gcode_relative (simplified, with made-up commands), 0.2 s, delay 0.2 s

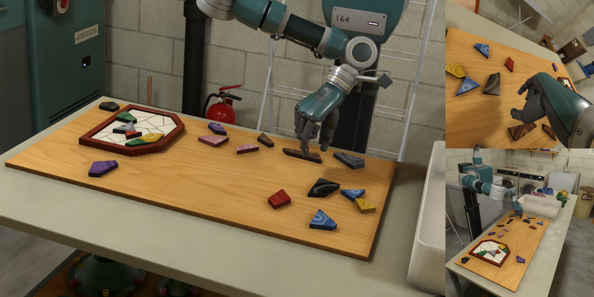R 442 24 76, 1 1 -100, 84 -55 1, 23, tips 15 21 125, 15 73 125, 6 44 74, -10 40 66, -22 39 60. Base. Camera 1687 278 656, -85 -32 -43, -38 92 7

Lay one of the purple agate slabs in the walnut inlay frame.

G91 G1 X-11.4 Y-31.1 Z0.0 A0.1 B-0.1 C-21.1 S22.8
